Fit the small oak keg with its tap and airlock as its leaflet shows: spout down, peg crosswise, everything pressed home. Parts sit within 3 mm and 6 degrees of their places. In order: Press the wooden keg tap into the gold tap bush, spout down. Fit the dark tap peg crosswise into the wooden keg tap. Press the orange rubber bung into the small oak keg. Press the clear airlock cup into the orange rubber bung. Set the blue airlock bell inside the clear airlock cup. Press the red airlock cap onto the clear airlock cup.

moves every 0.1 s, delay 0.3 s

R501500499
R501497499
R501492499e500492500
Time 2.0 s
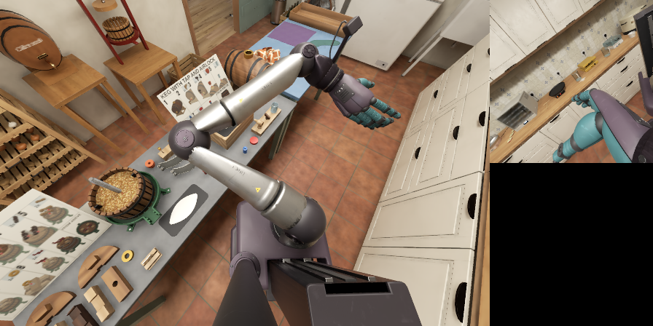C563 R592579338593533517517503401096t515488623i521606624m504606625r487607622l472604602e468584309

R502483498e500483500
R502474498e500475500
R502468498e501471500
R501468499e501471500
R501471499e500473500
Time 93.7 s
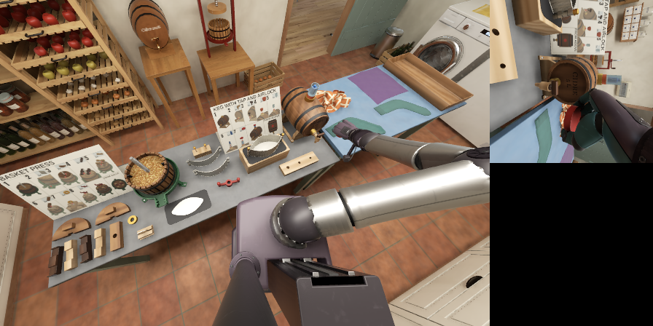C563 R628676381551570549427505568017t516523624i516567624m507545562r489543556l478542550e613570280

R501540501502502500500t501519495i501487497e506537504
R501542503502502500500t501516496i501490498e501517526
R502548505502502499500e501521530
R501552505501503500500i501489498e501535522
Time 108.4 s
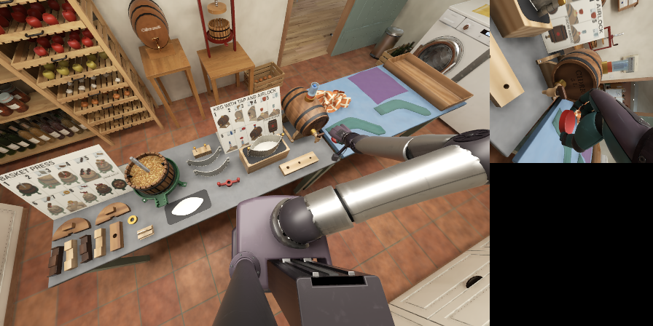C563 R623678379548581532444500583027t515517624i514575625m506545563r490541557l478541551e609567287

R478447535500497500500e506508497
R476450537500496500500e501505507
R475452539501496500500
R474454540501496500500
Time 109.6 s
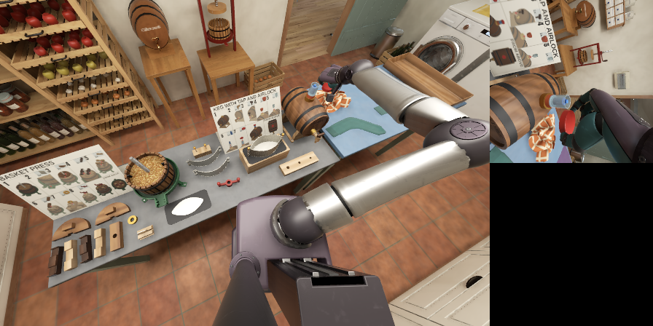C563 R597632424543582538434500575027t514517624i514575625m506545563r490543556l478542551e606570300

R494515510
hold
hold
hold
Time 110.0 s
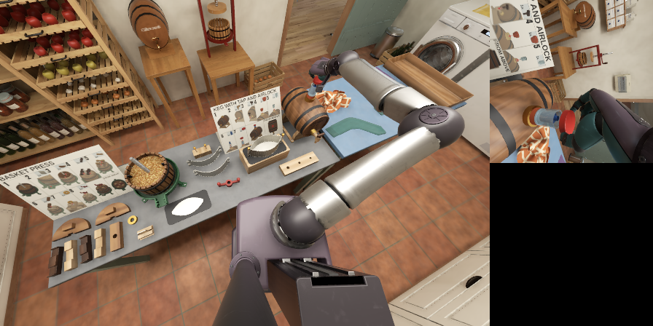C563 R592635434543582538433500575027t514517624i514575625m506545563r490543556l478542551e604574309

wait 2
R499503498499500500500
R498506498498500501500
R498507498
R499505498
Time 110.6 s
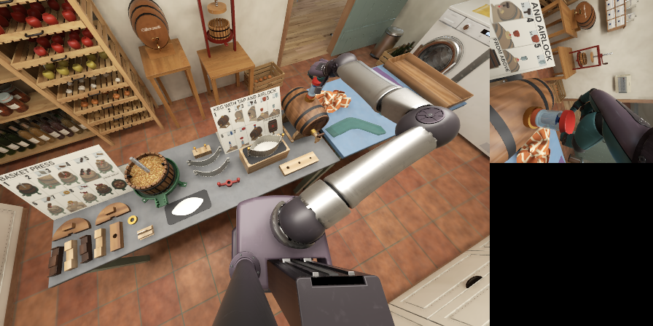C563 R592637435543582539433500574027t514517624i514575625m506545563r490543556l478542551e604575310

R499503498499500500500
R500502498
R499503499
R499503499
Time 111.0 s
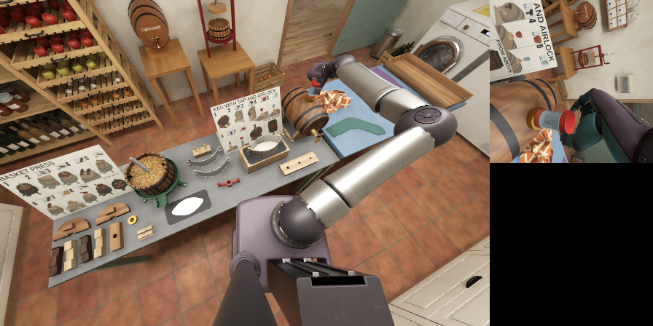C563 R592639434542583537433500574027t514517624i514575625m506545563r490543556l478542551e604576311

R499503499
R499502499
R499502499
hold
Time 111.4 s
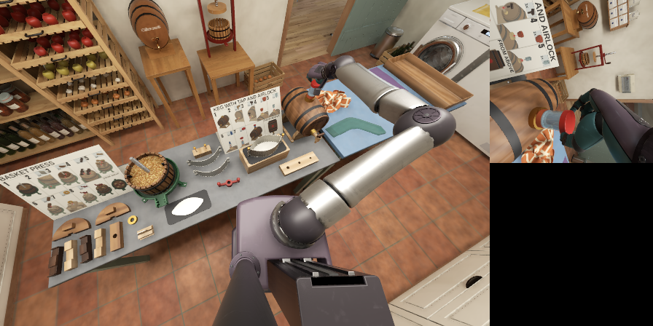C563 R592640434542583537433501574027t514517624i514575625m506545563r490543556l478542551e604576311

hold
hold
R500500499t500526493i504474493
R500502499
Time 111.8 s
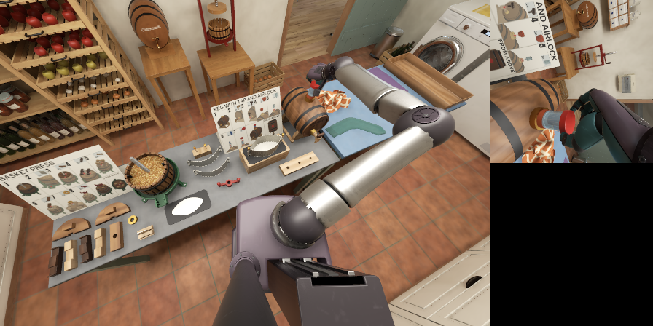C563 R592641434542583537433501574027t514517624i514575625m506545563r490543556l478542551e604577311

R500504499
R499506499
R499506498t503526494
R499507498
R500508499
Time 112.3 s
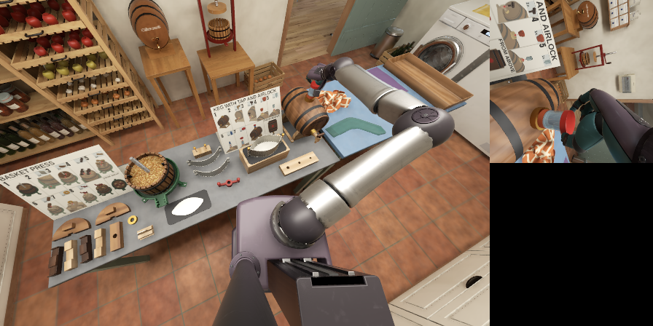C563 R592642434542583537433501574027t512518624i515575625m506545563r490543556l478542551e604577311

R500509499t506526494
R500509499
hold
hold
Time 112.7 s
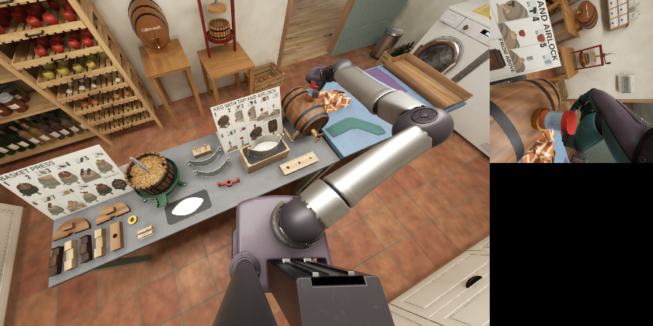C563 R591643435542583538433500574027t510517624i514575625m506545563r490543556l478542551e604577312

hold
R501505499
R501502499t507527494i504475494
R501499499
R501497499499500500500
R500496498
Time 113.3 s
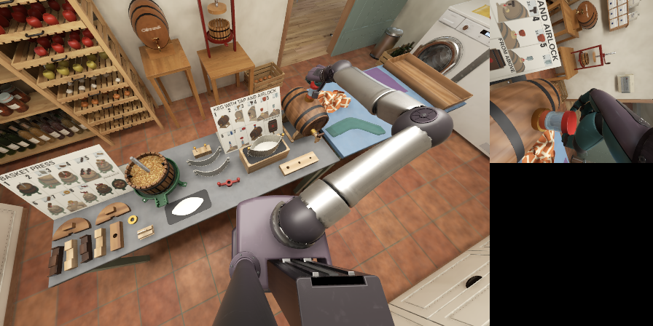C563 R591643435542582538433500574027t511517624i514575625m506545563r490543556l478542551e604577312

R500495498
hold
hold
hold
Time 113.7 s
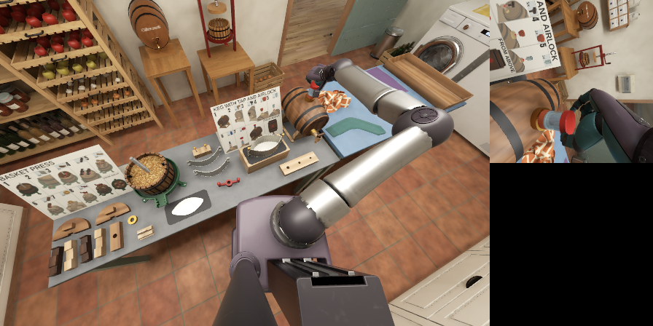C563 R592642434542583537433500574028t514517624i515575625m506545563r490543556l478542551e604577311

R499498498
R499500498
hold
hold
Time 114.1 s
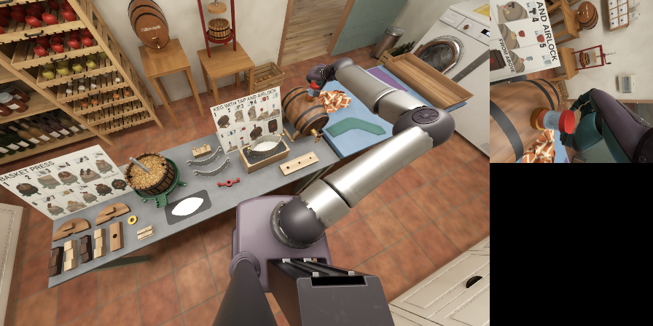C563 R592642434542583537433501574027t515518624i515575625m506545563r490543556l478542551e604577311

Rt502520496i502480496
Rt501507499i501493499
Rt500499500i500501500
R499499499t500497500i500503500
Rt500495500i500504500
Rt500483500i500516500m500499505r500500503l500498504
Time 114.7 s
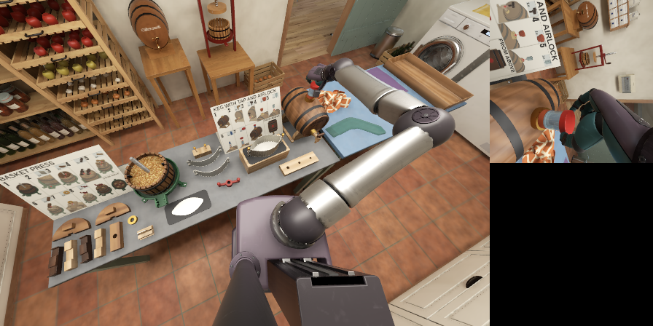C563 R592642434542583537433501574028t515517624i515576625m506545563r490543556l478542551e604577311

Rt500478500i500521500m500499506r500499504l500499503
Rt500484500m500500506r500498507l501498506
Rm500500506r500499504l501500503
Rt501499500m500500505r500501503l500500503
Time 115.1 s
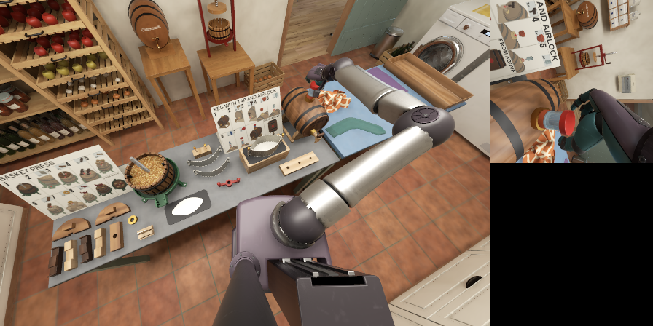C563 R592642434542583537433501574045t514506625i515588626m506544565r490543558l478541553e604577311

Ri500499500m500500504r500500502l500500502
Rm500500502
R498497498
R494489493r500499502l500500501e500494495
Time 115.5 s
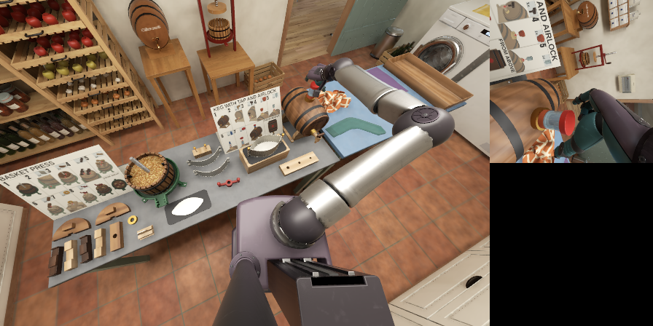C563 R592642434542583537433501574062t515494624i515599625m506544573r490541564l478540558e604577311

R489479487e499486489
R484471476
R481468466l501499501
R481470455
R482474449
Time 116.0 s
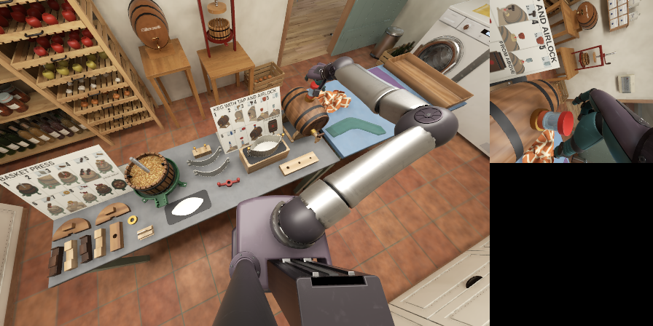C563 R589638432542583537433501574062t515494624i515599625m506544574r490540566l478540559e603572308

R484479452
R487484460e495476467
R492491475
hold
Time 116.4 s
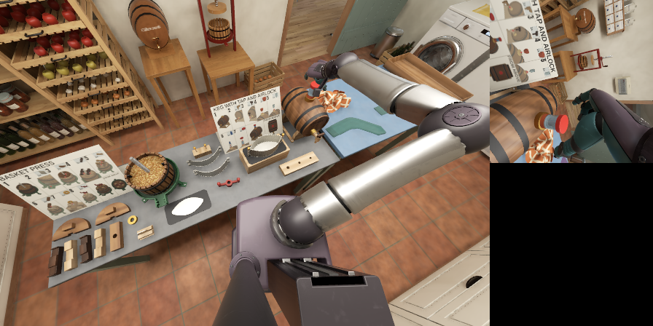C563 R583628417542583537433500574062t515494624i515599625m506544574r490540566l479539560e600558294

R499499496
hold
hold
hold
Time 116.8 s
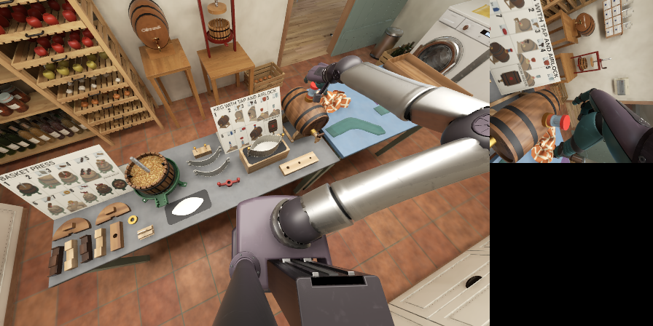C563 R581625410542583537433501574062t515494624i515599625m506544574r490540566l479539560e600555289

hold
hold
hold
R500499498
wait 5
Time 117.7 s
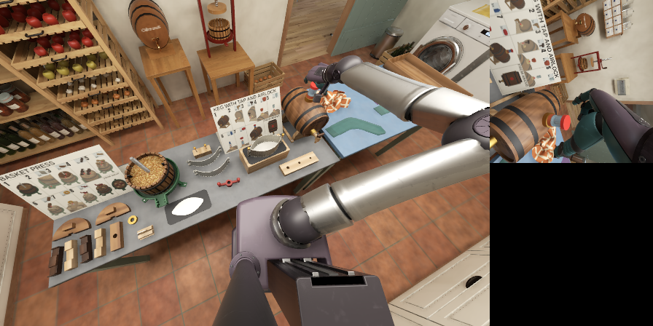C563 R581625409542583537433501574062t515494624i515599625m506544574r490540566l479539560e600555289

hold
hold
hold
hold
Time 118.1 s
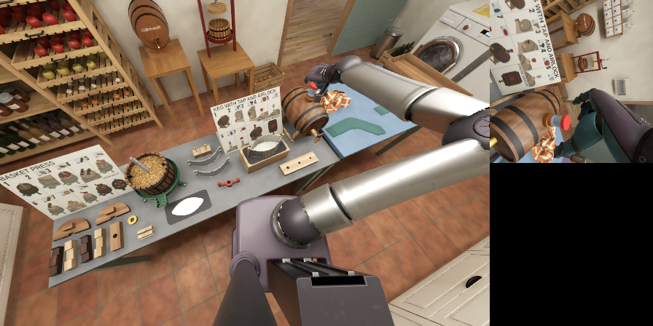C563 R581625409542583537433501574062t515494624i515599625m506544574r490540566l479539560e600555289

hold
hold
hold
hold
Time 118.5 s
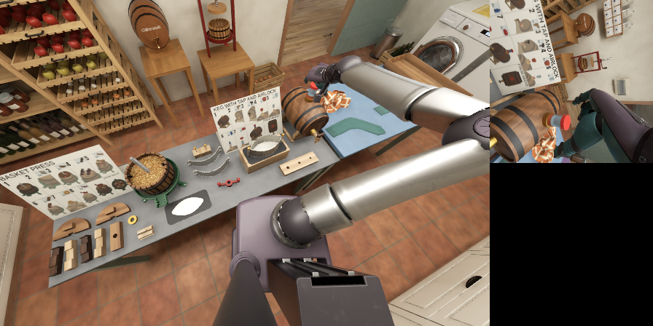C563 R581625409542583537433501574062t515494624i515599625m506544574r490540566l479539560e600555289

done
